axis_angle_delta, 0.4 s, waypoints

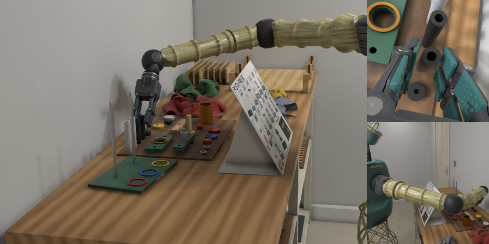R 806 -495 76, 31 53 -79, 87 -50 0, 31. Base. Camera 1097 1525 643, -20 -94 -27, -97 22 -4

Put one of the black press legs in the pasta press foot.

position: 0.3 0.7 -1.0; rotation: -0.37 -0.62 -0.69 0.1
base: 0.0 0.0 0.0
